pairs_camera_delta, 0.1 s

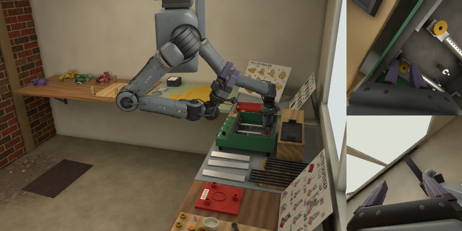R 248 -197 1335, 41 -84 -36, -11 -44 89, 94. L 602 54 2041, 5 92 38, -99 10 -10, 31. Base. Camera 932, -5 -92 -38

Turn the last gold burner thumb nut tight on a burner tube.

R: position x=+0 y=+0 z=+0 | L: position x=+0 y=+0 z=+0 rotation rx=-1.3 ry=-25.9 rz=-10.6 | base forward=+0 left=+0 turn_left=+0.0
